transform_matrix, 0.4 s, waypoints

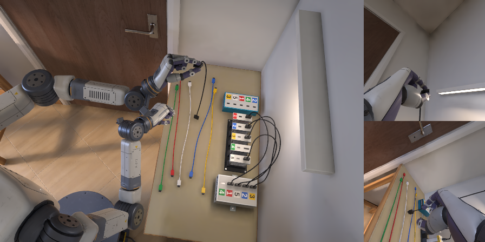R 621 -226 935, 36 -45 -82, 93 16 32, 14, tips 15 26 125, 15 67 125, 7 44 74, -10 40 66, -22 39 59. L 669 -296 1294, 61 -79 1, -34 -28 -90, 0, tips 15 -40 124, 16 -59 125, 7 -45 63, -10 -43 56, -22 -42 51. Base. Camera 207 -480 2000, 37 17 -91, 50 -86 4
right matrix: 0.014 0.934 0.357 0.621 0.879 0.159 -0.450 -0.226 -0.477 0.320 -0.819 0.935; gripper: 0.014; thumb: 0.015 0.026 0.125; index: 0.015 0.067 0.125; middle: 0.007 0.044 0.074; ring: -0.010 0.040 0.066; little: -0.022 0.039 0.059
left matrix: -0.715 -0.344 0.609 0.669 -0.542 -0.278 -0.793 -0.296 0.442 -0.897 0.012 1.294; gripper: 0.000; thumb: 0.015 -0.040 0.124; index: 0.016 -0.059 0.125; middle: 0.007 -0.045 0.063; ring: -0.010 -0.043 0.056; little: -0.022 -0.042 0.051
base: 0.000 0.000 0.000

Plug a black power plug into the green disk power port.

right gripper: 0.015; index: 0.015 0.067 0.126; little: -0.021 0.039 0.059
left matrix: -0.715 -0.344 0.609 0.669 -0.542 -0.278 -0.793 -0.295 0.442 -0.897 0.012 1.294; thumb: 0.016 -0.047 0.122; index: 0.018 -0.051 0.122; ring: -0.011 -0.043 0.056; little: -0.021 -0.041 0.052
